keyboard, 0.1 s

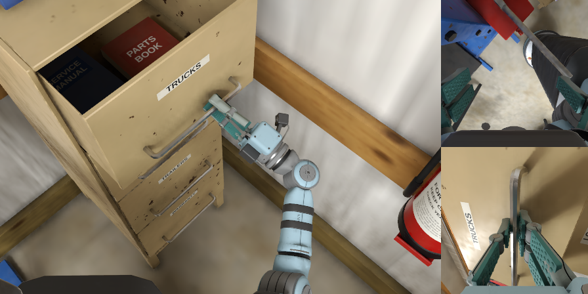R -29 745 526, -75 -33 57, -24 94 24, 11. L -641 562 181, 0 100 0, 100 0 0, 120. Camera 821, -2 87 49, 100 3 0

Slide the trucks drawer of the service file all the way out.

R> d14 s15 x11
